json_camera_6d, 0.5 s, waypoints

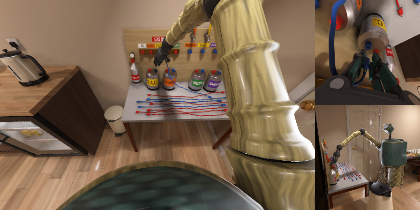R -4 -370 921, -35 24 91, -86 30 -41, 19. Base. Camera 686, 0 -69 -72
{"arm": {"position": [-0.004, -0.370, 0.921], "rotation": [0.372, 0.923, -0.100, -0.860, 0.302, -0.411], "gripper": 0.019}, "base": [0.000, 0.000, 0.000]}

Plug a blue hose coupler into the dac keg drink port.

{"arm": {"position": [-0.004, -0.367, 0.925], "rotation": [0.376, 0.921, -0.099, -0.860, 0.307, -0.408], "gripper": 0.000}, "base": [0.000, 0.000, 0.000]}
